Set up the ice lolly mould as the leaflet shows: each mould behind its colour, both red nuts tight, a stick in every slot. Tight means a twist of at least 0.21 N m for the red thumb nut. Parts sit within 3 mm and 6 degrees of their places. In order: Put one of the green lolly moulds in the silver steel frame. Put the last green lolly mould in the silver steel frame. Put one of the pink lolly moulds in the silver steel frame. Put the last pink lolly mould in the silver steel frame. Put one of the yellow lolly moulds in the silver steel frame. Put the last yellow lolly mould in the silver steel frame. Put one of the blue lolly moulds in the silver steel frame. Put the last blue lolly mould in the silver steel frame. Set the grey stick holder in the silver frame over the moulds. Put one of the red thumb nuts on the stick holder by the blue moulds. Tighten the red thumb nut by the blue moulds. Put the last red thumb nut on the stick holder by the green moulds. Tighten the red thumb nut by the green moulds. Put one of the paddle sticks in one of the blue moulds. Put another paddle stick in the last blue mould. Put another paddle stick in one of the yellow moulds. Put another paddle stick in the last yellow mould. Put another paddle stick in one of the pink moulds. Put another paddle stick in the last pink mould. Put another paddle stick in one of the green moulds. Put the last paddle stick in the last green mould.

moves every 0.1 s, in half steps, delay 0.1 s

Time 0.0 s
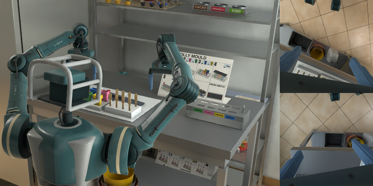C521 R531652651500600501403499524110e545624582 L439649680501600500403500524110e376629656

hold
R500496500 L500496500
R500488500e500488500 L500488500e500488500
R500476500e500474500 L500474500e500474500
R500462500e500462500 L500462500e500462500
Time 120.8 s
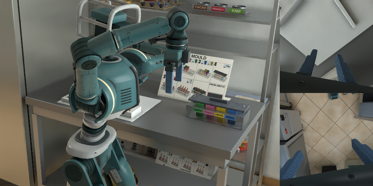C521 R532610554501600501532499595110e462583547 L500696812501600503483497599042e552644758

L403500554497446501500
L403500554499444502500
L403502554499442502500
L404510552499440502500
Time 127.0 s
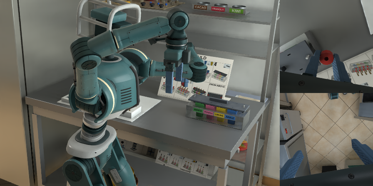C521 R532610554501600500532499595110e462582547 L569691775499600500467499595028e573646702

L600500446500518500500
L598500445501518498500
L598500445499520497500
L598500445498518499500
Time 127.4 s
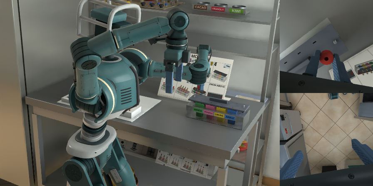C521 R532610554501600500532499595110e462582547 L590692763499600501480499598028e572645691

L600500446500518500500
L600500446500518500500
L597498446501518498500
L596498448499518497500
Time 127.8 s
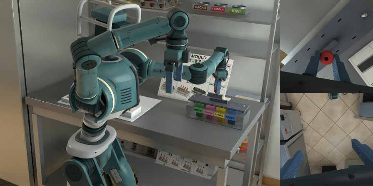C521 R532610554501600500532499595110e462582547 L611692751499600501494499600028e571644688

L599498447499518497500
L599500447500518500500
L595502450500518500500
L582512459499516497500
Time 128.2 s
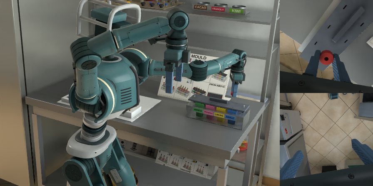C521 R532610554501600500532499595110e462582547 L632692740498600501507499600028e572642693

L560522470499510497500
L535528484499506497500
L513526496
hold
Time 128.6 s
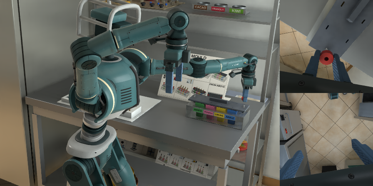C521 R532610554501600500532499595110e462582547 L643696734500600501514499599028e573642706

hold
hold
L502510501
L502520501
L500524500
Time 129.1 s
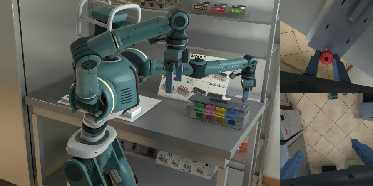C521 R532610554501600500532499595110e462582547 L643698734500600501514499599028e573644707

L500520500
L500516500
L500514500
L499510502
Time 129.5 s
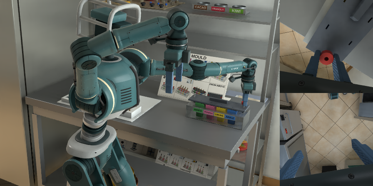C521 R532610554501600500532499595110e462582547 L643702734500600501514499599028e573645707

hold
hold
L499500502500542500500
L499500502500586500500
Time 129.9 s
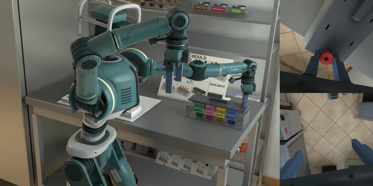C521 R532610554501600500532499595110e462582547 L643703734500600500514500599028e573646707

L499500502500606500500
L499500502502608501500
L499500502502608501500
L499500502500608500500
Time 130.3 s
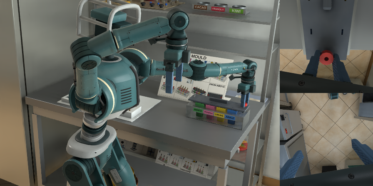C521 R532610554501600500532499595110e462582547 L643703734500600500574500568028e573646707

L499500502500608500500
L501500503500608500500
L501500503500608500500
L501500503501608498500
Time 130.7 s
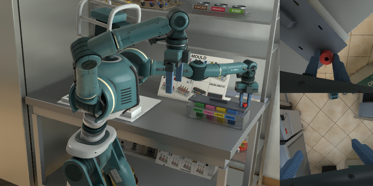C521 R532610554501600500532499595110e462582547 L643703734499600500600501496028e573646707

L501500503501608498500
L501500503500608500500
L501500503500608500500
L501500503498608499500
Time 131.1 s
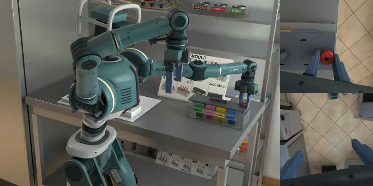C521 R532610554501600500532499595110e462582547 L643703734499600501561501421028e573646707

L501500503498608499500
L502500501498608499500
L502500501498608499500e497508501
L502500501498608499500
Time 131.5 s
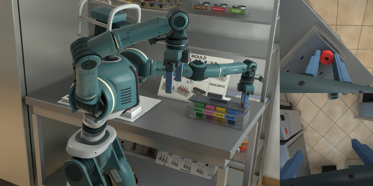C521 R532610554501600500532499595110e462582547 L643704734499600501497501400028e573646707

L502500501498608499500
L502500501498608499500
L502500501498610499500
L502500501500608500500
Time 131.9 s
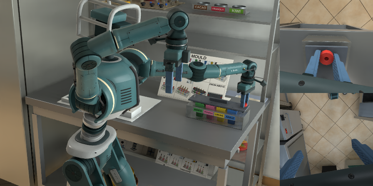C521 R532610554501600500532499595110e462583547 L643704734500600501428500431028e573648707

L502500501500608500500
L500500500500608500500
L500500500500608500500
L500500500500606500500
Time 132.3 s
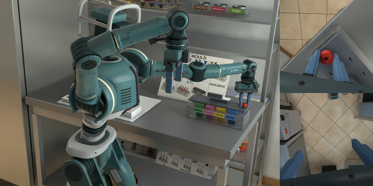C521 R532610554501600500532499595110e462583547 L643704734500600501400500502027e573648707

L500500500500588500500
L500500500500564500514
L500500500500534500511
L500500500500514500500
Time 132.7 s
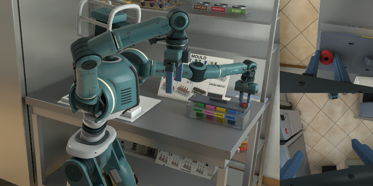C521 R532610554501600500532499595110e462583547 L643704734500600501423499563036e573648707

hold
L501500498500492500500
L500500500500454500500
L500500500500414500500
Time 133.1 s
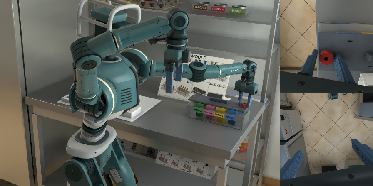C521 R532610554501600500532499595110e462583547 L643704734500600501423499564039e573648707

L500500500500392500500
L500500500500388500500
L500500500500388500500
L500500500500390500500
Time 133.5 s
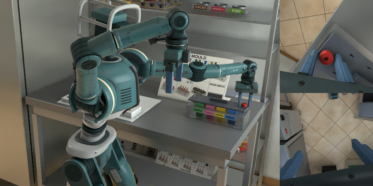C521 R532610554501600500532499595110e462583547 L643704734500600501400500499039e573647708

L500500500500390500500
L500500500500388500500
L500500500500388500500
L500500500500390500500
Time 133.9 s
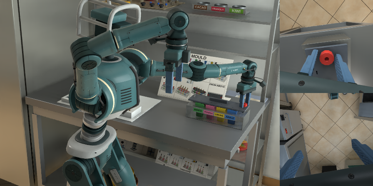C521 R532610554501600500532499595110e462583547 L643704734500600500431500428039e573647708

L501500498502390501500
L501498498502388501500
L500498500500388500500
L500500500500388500500
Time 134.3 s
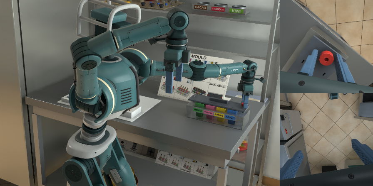C521 R532610554501600500532499595110e462583547 L643704734499600501504501400039e573647708

L500500500500388500500
L500500500502388501500
L500500500502390501500
L500500500500388500500
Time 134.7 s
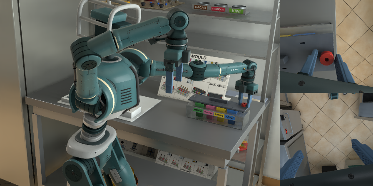C521 R532610554501600500532499595110e462583547 L643704734499600501575501434039e573646708

L500500500501388498500
L500500500500388500500
L500500500500390500500
L499500502500390500500
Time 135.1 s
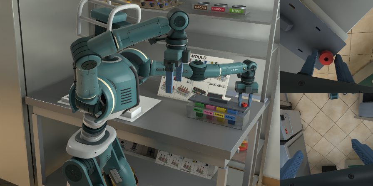C521 R532610554501600500532499595110e462583547 L643704734500600501600500509039e573646707

L500500500500388500500
L500500500500388500500
L500500500500388500500
L500500500500392500500
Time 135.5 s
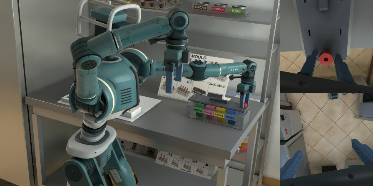C521 R532610554501600500532499595110e462583547 L643704734500600501563499578039e573646707

L501500498499412502500
L501500498499436502484
L499500502500466500500
hold
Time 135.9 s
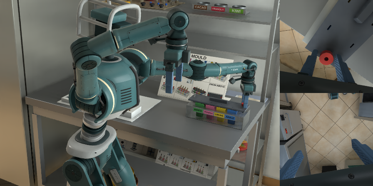C521 R532610554501600500532499595110e462583547 L643704734500600500504500600038e573646708

L499500502502502501500
hold
hold
hold
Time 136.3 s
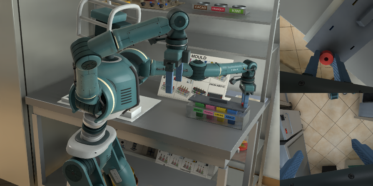C521 R532610554501600500532499595110e462583547 L643704734500600500500500600029e573646707

hold
hold
L499500502500544500500
L499500502500590500500
L499500502500610500500
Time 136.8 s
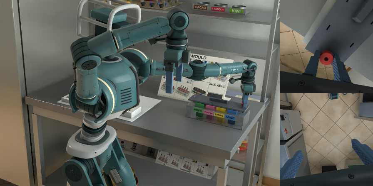C521 R532610554501600500532499595110e462583547 L643704734500600500521500598029e573646707

L499500502500612500500
L499500502500612500500
L499500502500612500500
L499500502500612500500
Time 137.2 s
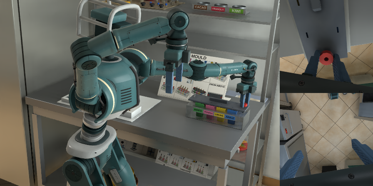C521 R532610554501600500532499595110e462583547 L643704734500600501585500553029e573646707

L499500502498612499500
L499500502498612499500
L501500503500612500500
L501500503500612500500e499506506
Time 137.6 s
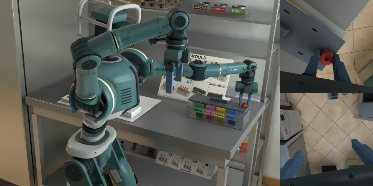C521 R532610554501600500532499595110e462583547 L643704734500600501594501466029e573646707

L501500503500612500500
L501500503500612500500
L501500503500612500500
L501500503500612500500
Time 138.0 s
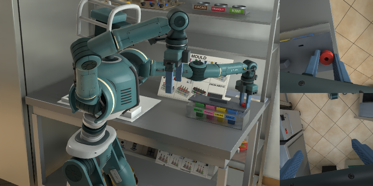C521 R532610554501600500532499595110e462583547 L643704734499600501541501409029e573647708

L501500503498612499500
L502500501498612499500
L502500501500612500500
L502500501498612499500
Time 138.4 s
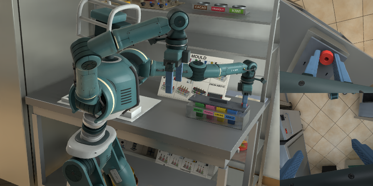C521 R532610554501600500532499595110e462583547 L643704734499600501473501404029e573647708

L502500501498612499500
L502500501500612500500
L500500500500612500500
L500500500498614499500
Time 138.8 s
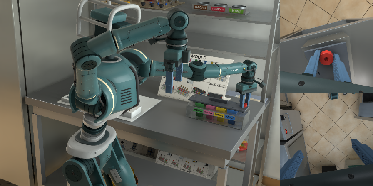C521 R532610554501600500532499595110e463583547 L643704734500600501412500453029e573647707

L500500500500612500500
L500500500500612500500
L500500500500608500500
L500500500500590500500
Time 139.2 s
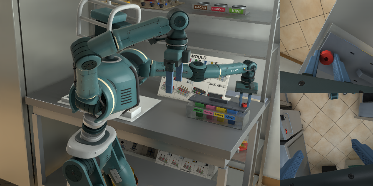C521 R532610554501600500532499595110e463583547 L643704734500600501405500532029e573647707

L500500500500564500515
L500500500500536500510
hold
L500500500
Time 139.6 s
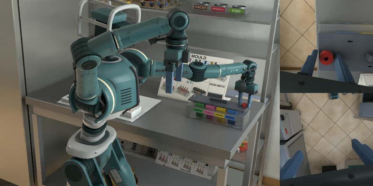C521 R532610554501600500532499595110e463583547 L643704734500600501425499566039e573647707

L500500500500492500500
L500500500500456500500
L500500500500414500500
L500500500500392500500
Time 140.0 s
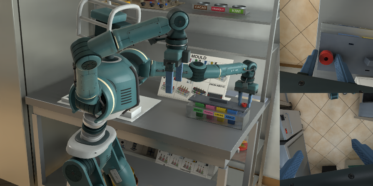C521 R532610554501600500532499595110e462583547 L643704734500600501413499549039e573647707

L500500500500388500500
L500500500500388500500
L500500500500388500500
L500500500500388500500
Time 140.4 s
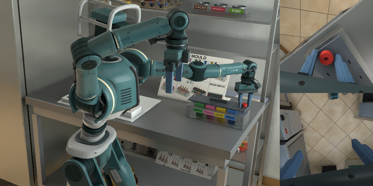C521 R532610554501600500532499595110e462583547 L643704734500600501404500471039e573647707

L502500501500390500500
L502500501500388500500
L500500500500388500500
L500500500500388500500
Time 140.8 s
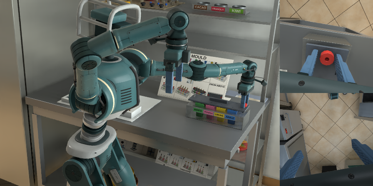C521 R532610554501600500532499595110e462583547 L643704734499600500455500411039e573647708

L501500498500388500500
L500500500502390501500
L500500500502390501500
L500500500500388500500
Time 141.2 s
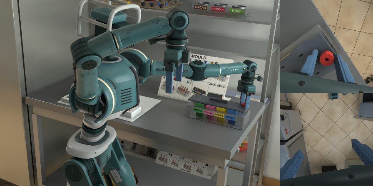C521 R532610554501600500532499595110e462583547 L643704734499600501532501405039e573647708

L500500500501388498500
L500500500502388501500
L500500500500388500500
L500500500500388500500
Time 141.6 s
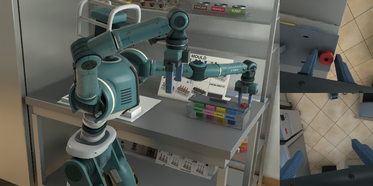C521 R532610554501600500532499595110e462583547 L643704734500600501591501458039e573646707

L501500498500388500500
L500500500500390500500
L499500502500390500500
L500500500500388500500
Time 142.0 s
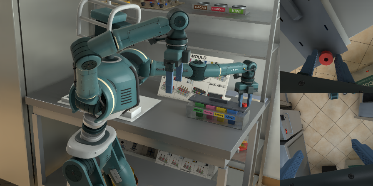C521 R532610554501600500532499595110e462583547 L643704734500600501593500536039e573646707

L500500500500388500500
L500500500499388502500
L500500500499392502500
L500500500500410500500
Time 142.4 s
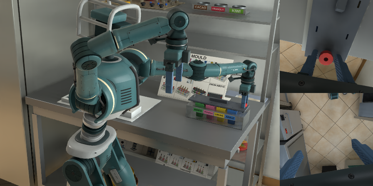C521 R532610554501600500532499595110e462583547 L643704734500600500538500592039e573646707

L500500500500436500484
L500500500500468500500
hold
hold
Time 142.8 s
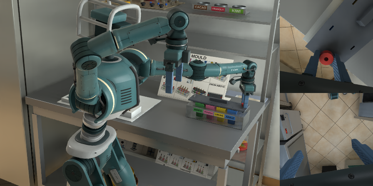C521 R532610554501600500532499595110e462583547 L643704734500600500500500600029e573646707

L499500502500546500500
L499500502500592500500
L499500502500612500500
L499500502500612500500
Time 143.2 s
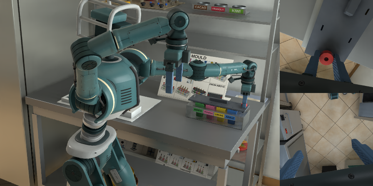C521 R532610554501600500532499595110e462583547 L643704734500600500550500587029e573646707

L499500502500610500500
L499500502500610500500e498508499
L499500502500612500500
L499500502500612500500
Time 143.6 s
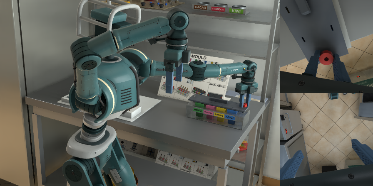C521 R532610554501600500532499595110e462583547 L643704734500600501594500534029e573646707

L501500503500610500500
L501500503500612500500
L501500503500612500500
L501500503500612500500
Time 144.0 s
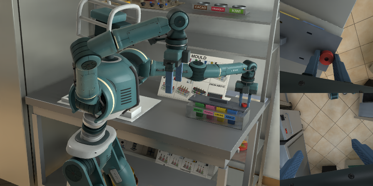C521 R532610554501600500532499595110e462583547 L643704734500600501590501456029e573647708

L501500503500610500500
L501500503500610500500
L501500503498612499500
L502500501498612499500
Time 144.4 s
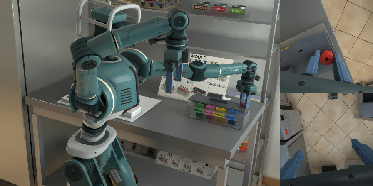C521 R532610554501600500532499595110e462583547 L643704734499600501531501405029e573647707

L502500501500612500500
L502500501500610500500
L502500501498610499500
L502500501498612499500
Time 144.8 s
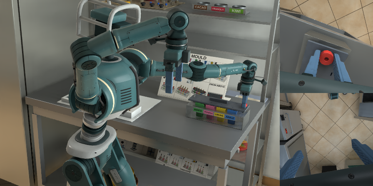C521 R532610554501600500532499595110e462583547 L643704734499600501453501412029e573647708

L502500501498612499500
L500500500500612500500
L500500500500612500500
L500500500500610500500
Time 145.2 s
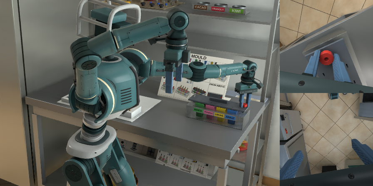C521 R532610554501600500532499595110e462583547 L643704734500600501404500473029e573647707

L500500500500612500500
L500500500500608500500
L500500500500590500500
L500500500499566502514
